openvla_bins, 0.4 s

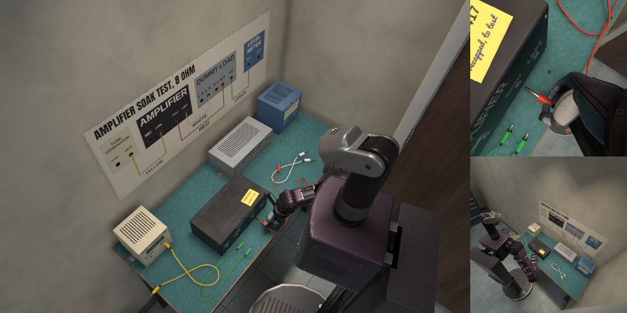R 118 280 1305, -62 73 29, 44 2 90, 4, tips 15 27 90, 15 49 92, 5 38 53, -9 36 47, -18 36 43. Base. Camera 1234, -2 -63 -78

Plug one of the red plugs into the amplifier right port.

119 123 132 129 126 128 0 128 128 128 128 128 128 128 128 128 128 128 128 128 128 128 128 128 128
